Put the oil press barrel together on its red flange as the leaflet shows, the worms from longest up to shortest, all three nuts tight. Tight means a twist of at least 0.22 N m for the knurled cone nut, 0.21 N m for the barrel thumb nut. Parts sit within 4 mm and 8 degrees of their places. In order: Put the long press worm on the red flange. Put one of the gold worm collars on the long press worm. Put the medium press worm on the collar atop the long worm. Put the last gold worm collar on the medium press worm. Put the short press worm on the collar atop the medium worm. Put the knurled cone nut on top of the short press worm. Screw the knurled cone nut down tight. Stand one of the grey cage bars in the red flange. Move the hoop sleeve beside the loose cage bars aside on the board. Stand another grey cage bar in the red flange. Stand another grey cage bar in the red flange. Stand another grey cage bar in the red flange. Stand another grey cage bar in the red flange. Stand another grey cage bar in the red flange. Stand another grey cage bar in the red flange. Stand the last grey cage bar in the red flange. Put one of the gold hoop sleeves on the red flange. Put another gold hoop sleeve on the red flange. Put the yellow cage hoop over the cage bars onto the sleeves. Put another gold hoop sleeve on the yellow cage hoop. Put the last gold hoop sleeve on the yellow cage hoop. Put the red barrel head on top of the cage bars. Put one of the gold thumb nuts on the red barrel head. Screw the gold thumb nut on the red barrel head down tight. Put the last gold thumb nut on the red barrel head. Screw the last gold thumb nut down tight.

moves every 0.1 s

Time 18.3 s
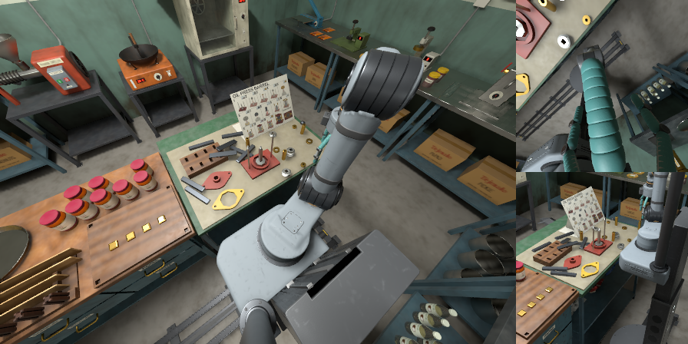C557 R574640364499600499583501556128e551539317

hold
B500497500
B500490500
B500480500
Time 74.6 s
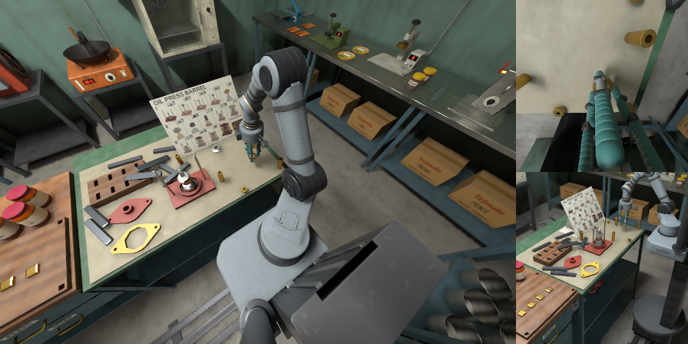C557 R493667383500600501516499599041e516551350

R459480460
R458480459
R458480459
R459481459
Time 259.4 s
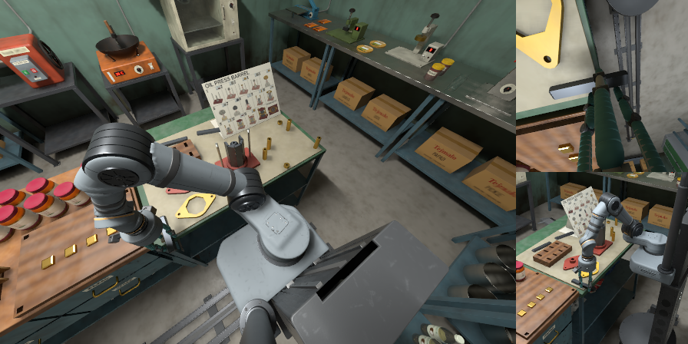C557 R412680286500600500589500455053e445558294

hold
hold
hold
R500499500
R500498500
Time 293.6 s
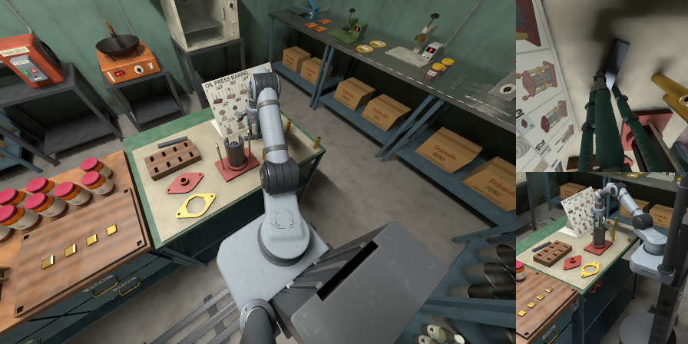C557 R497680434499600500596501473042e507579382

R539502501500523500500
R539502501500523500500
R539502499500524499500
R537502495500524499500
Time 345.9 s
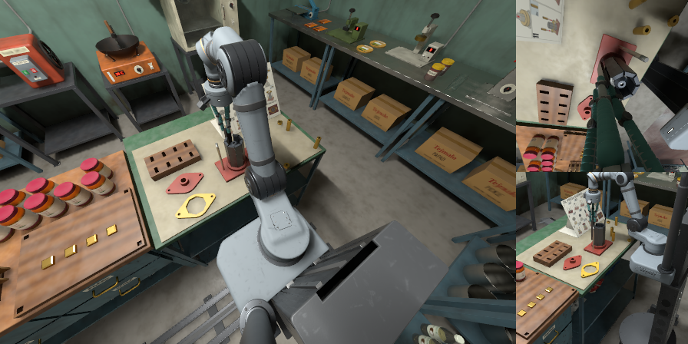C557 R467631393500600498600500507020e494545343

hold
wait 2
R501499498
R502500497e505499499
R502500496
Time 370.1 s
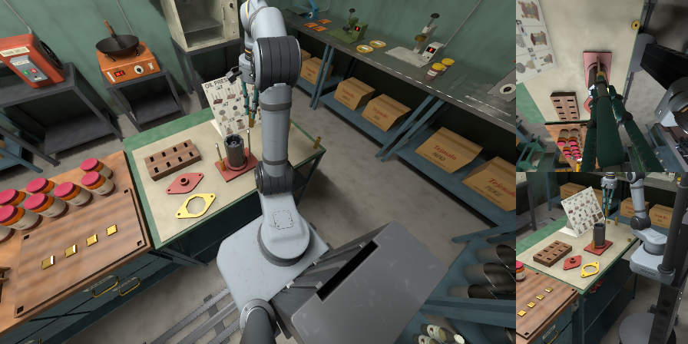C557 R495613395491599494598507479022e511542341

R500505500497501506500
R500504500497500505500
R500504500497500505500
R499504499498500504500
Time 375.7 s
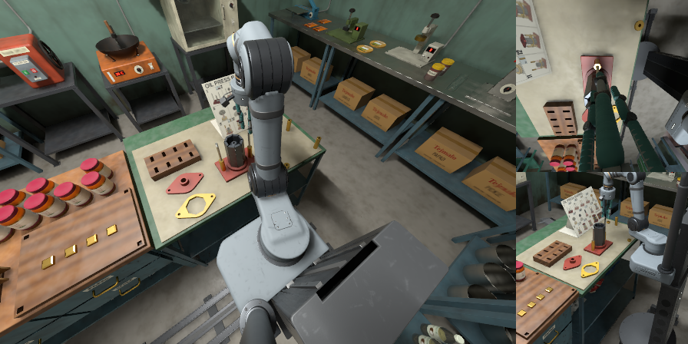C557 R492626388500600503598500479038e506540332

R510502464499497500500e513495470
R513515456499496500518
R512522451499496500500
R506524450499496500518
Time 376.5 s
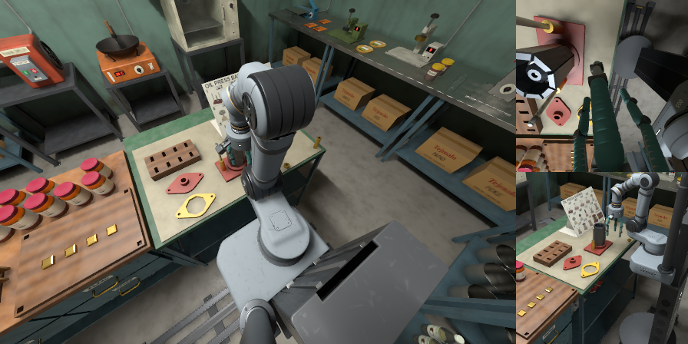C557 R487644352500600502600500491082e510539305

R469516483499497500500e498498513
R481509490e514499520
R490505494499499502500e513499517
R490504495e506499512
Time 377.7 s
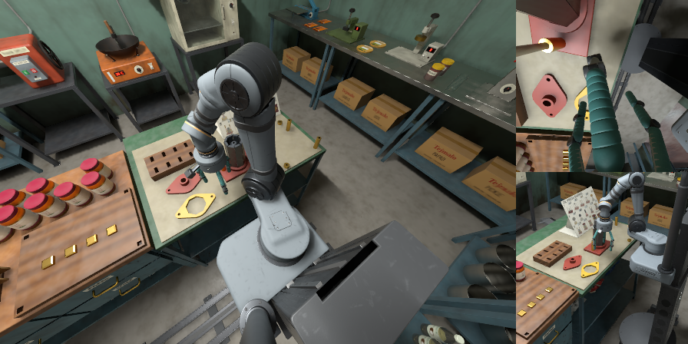C557 R461657338501600502600499499110e499539319

R451523475499496501515e452511510
R451523475499496501500e451513502
R453523477499496502515
R459522479499496502500
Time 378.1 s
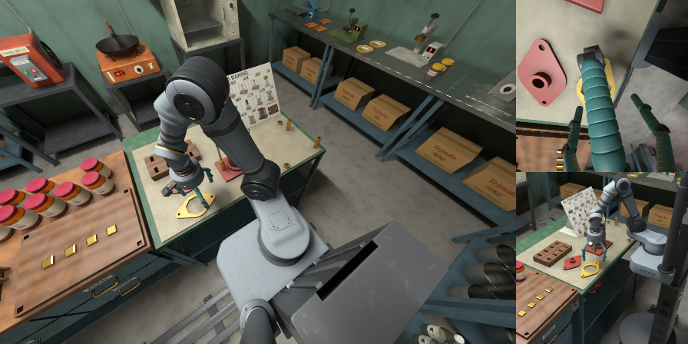C557 R441667328502600501600498504128e476544321

R467520484500497501500
R479517491
R489513496
R496507498
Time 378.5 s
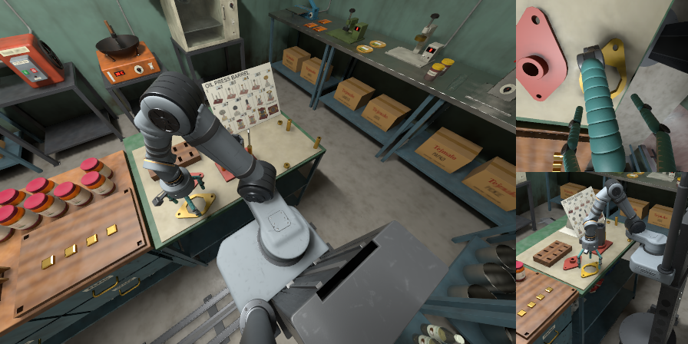C557 R433674324501600501600498506128e463550319

hold
hold
hold
hold
R501508502499500501500
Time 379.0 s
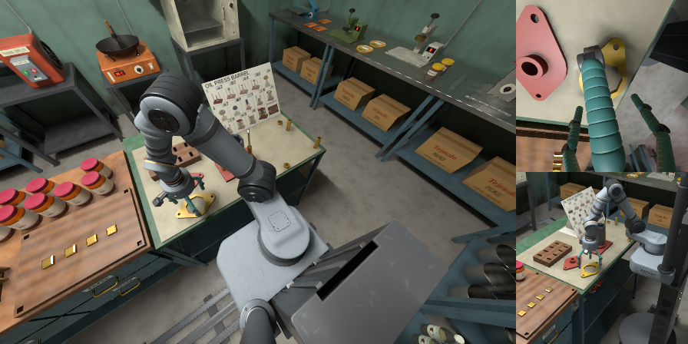C557 R433674324501600501600499506128e463550319

R501516502
R501518502499499501500
R500516501
R500512500
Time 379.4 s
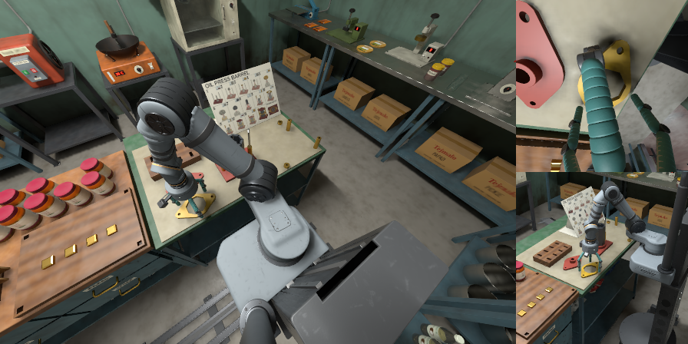C557 R433680324500600500600500507128e459554321

R500508499
R499504500
hold
R500500500
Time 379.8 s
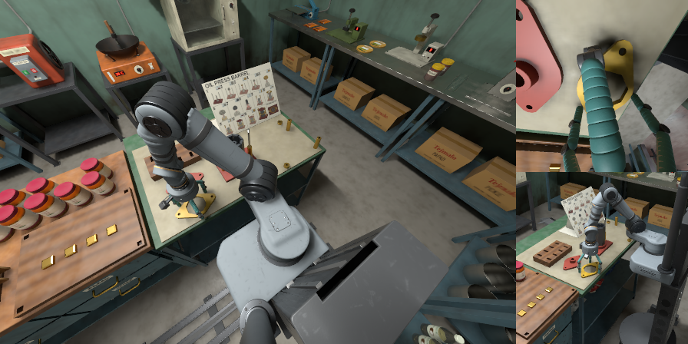C557 R433683324499600500600501507128e457555321

R500500500500500500481
hold
R500500500
hold
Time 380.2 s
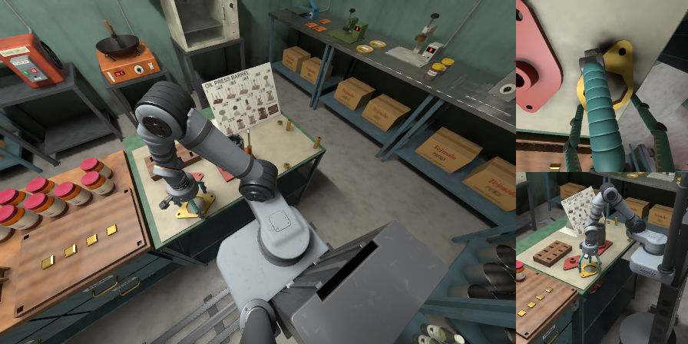C557 R433683324500600500600500507121e457555321

hold
hold
hold
hold
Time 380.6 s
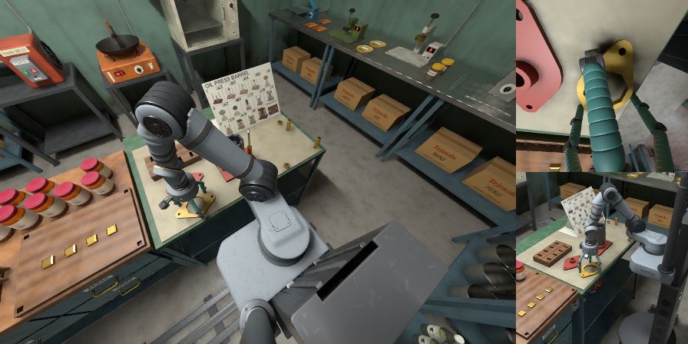C557 R433683324499600500600501507121e457555321

R500492500500501500500
R501482500
R501470499500501500500
R501459499
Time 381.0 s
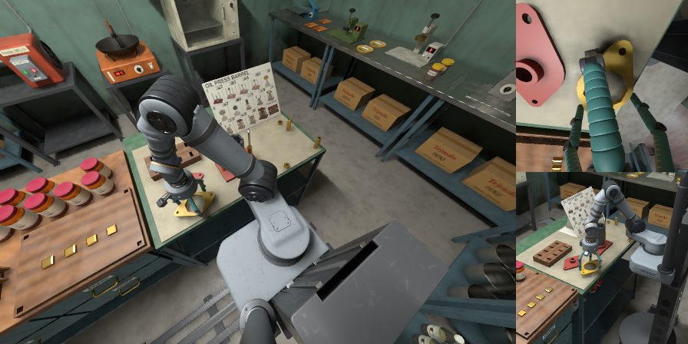C557 R433677324500600500600500506120e462551320

R500451500
R500446501
R500444500
R500444501
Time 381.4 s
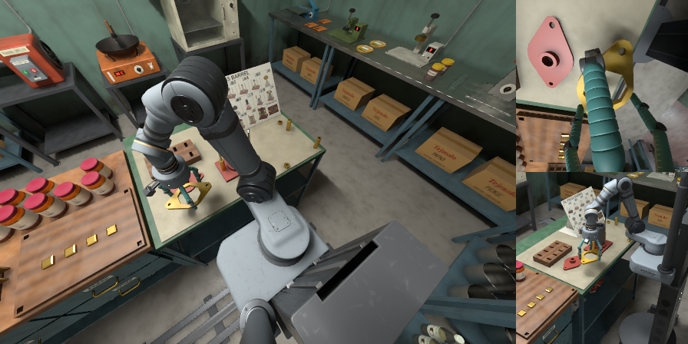C557 R433654324500600499600500506120e478542317

R502445505
R506447512
R512455525
R517465536
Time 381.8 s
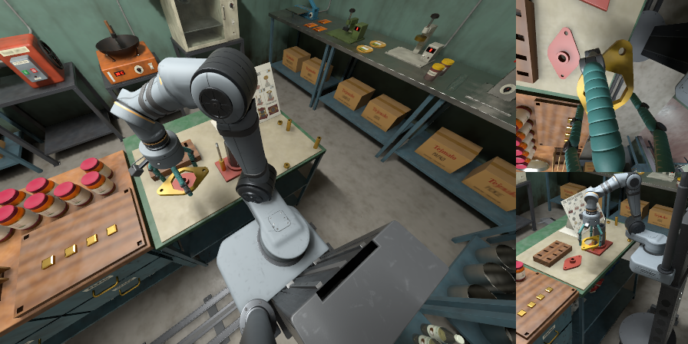C557 R436633330500600499600500506120e491539316

R521477544
R523486549501501499500
R524490550
R524491549
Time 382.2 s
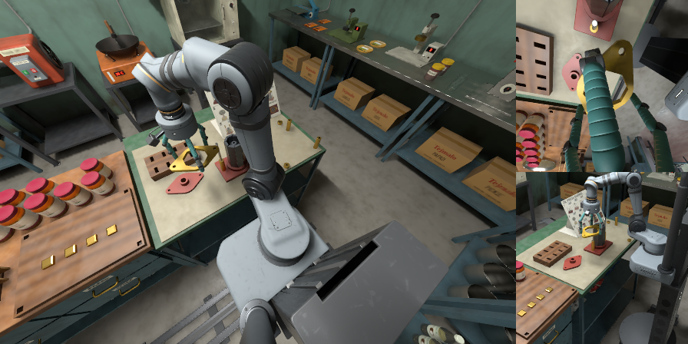C557 R444626347500600499600500506120e496539322

R525491549
R525492549
R525492549
R524493548
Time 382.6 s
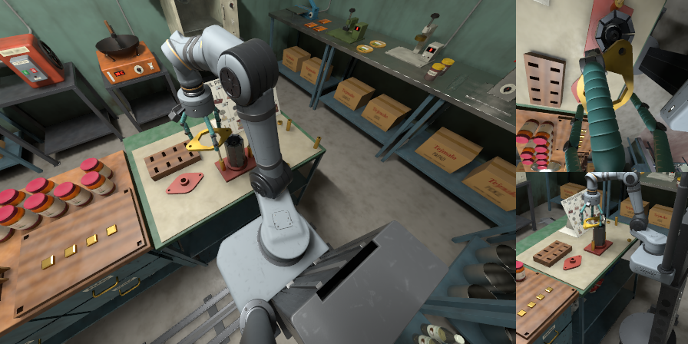C557 R455623371500600499600500506120e498541331

R521497543
R518503536
R511508522
R505510510
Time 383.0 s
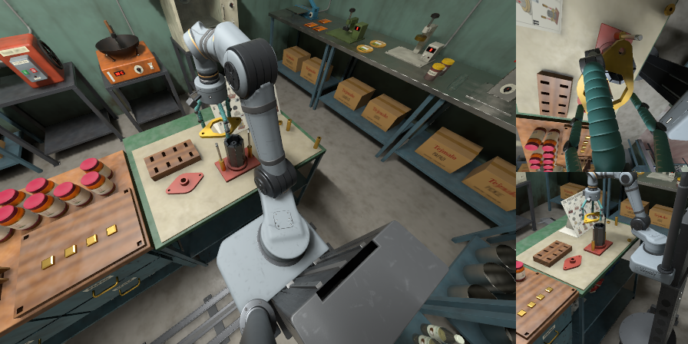C557 R463625387500600499600500506120e498544340

R501506503
hold
hold
hold
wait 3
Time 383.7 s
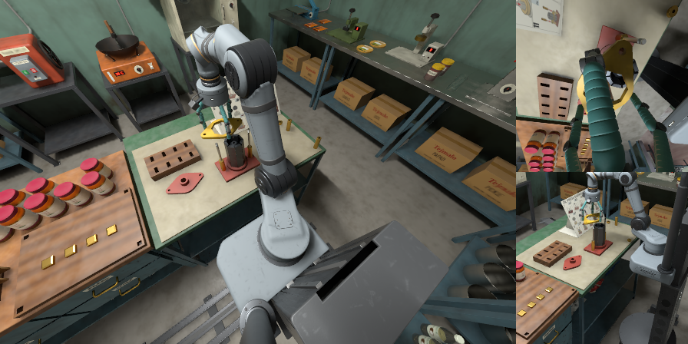C557 R463627388500600500600500506120e498544341

R508499495
R516500491500499500500
R522501488
R523501488
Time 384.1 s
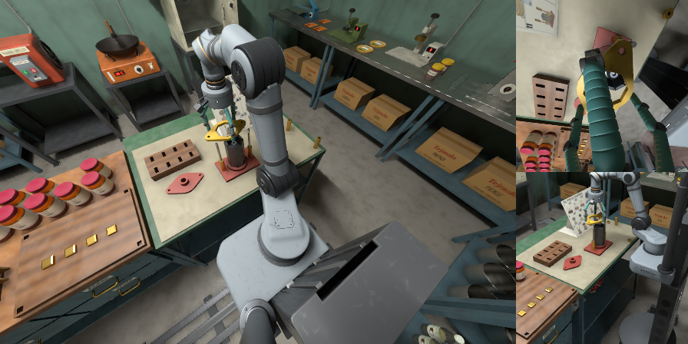C557 R468628385499600500600501507120e503542337

R518503491499499500500
R511504493
hold
R501499499500500500500
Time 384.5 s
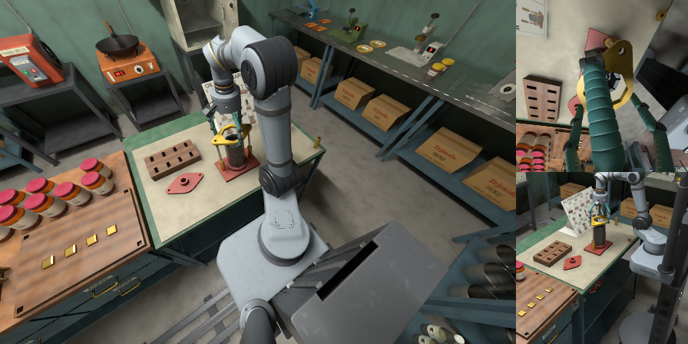C557 R474630382499600499600501507120e507541335

hold
hold
hold
R500500499
R500503499
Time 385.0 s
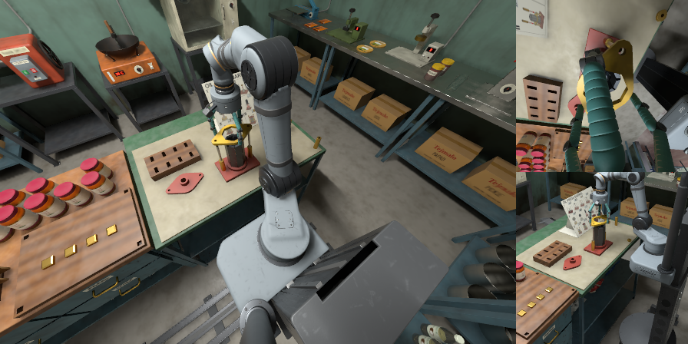C557 R474630382499600500600501507120e507541335

R500504500500501500500
R500503501
R500503501
R499503501
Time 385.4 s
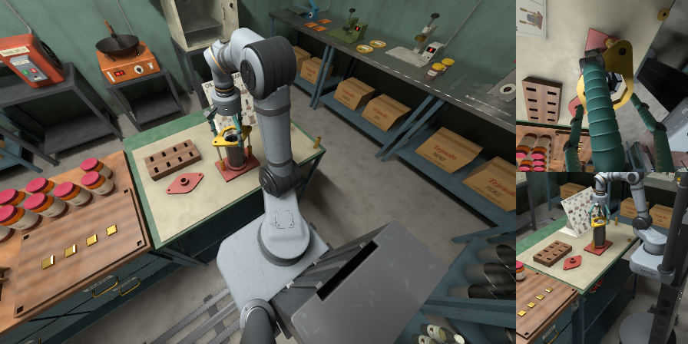C557 R474632382499600499600501507120e507541336

R499503501
R499503501
R499503501
R499503501
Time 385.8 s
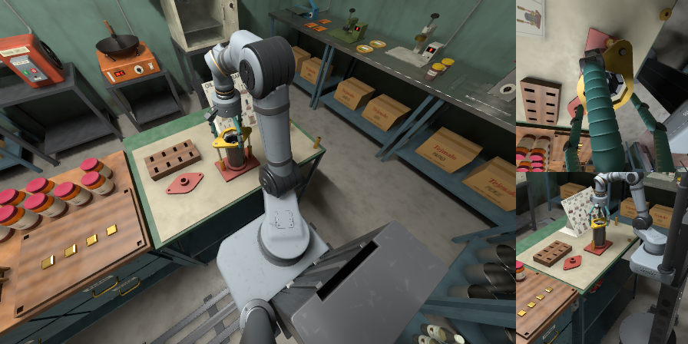C557 R474635383499600499600501507120e506542337

R500502500
R500501499
R501501498
R501501497
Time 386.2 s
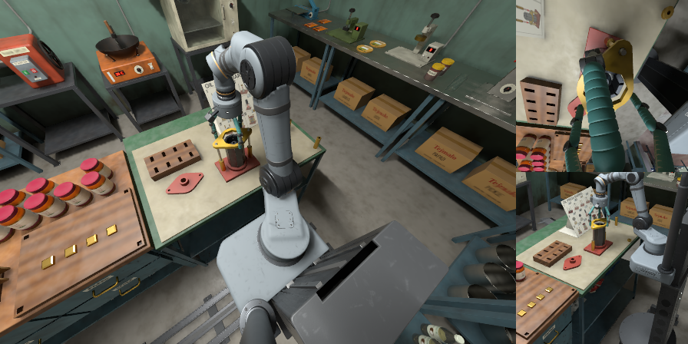C557 R474635382498600499600502507120e507542337

R501502497
R501503498
R500503499
R500502499e501502504
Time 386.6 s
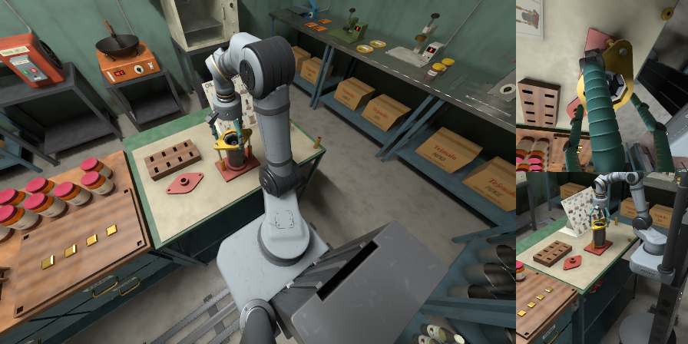C557 R474637382499600500600501507120e506542336

R500503499e502502504
R500503500
R500503500
R500503499
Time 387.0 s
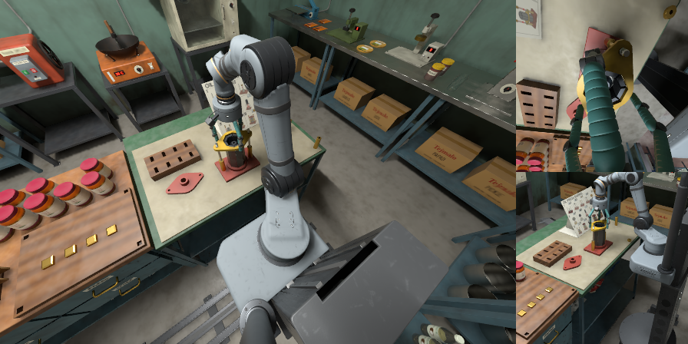C557 R474639382499600499600501507120e507542338

hold
hold
hold
R500506500
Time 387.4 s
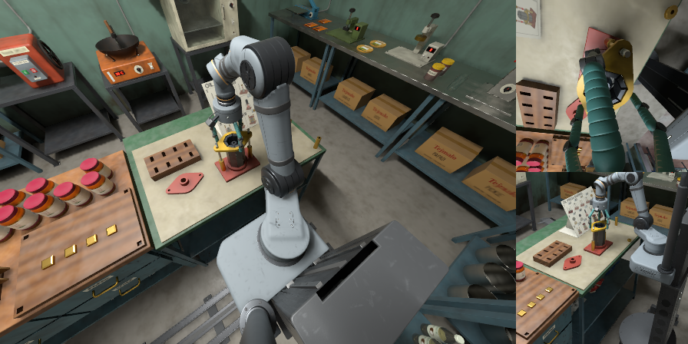C557 R474640382499600500600501507120e507542338

R500515500
R500524499
R500528499
R500527499
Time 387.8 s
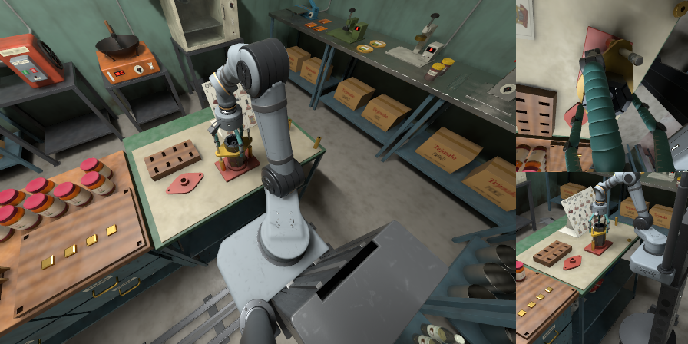C557 R474651382499600500600501507120e504544342

R500522500
R500514500
R500508499
R500505499
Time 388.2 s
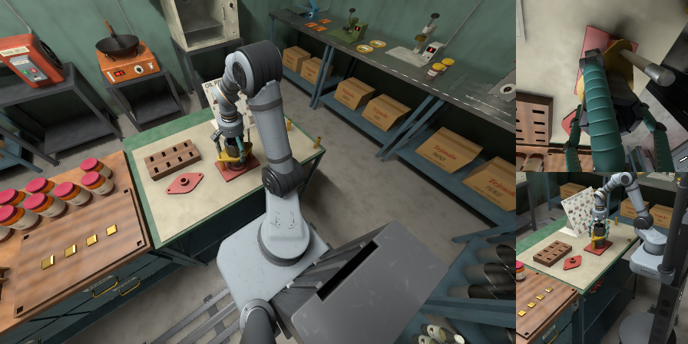C557 R474658382499600500600501506120e502546345

R500504499
R500502500
R500500500500500499500
hold
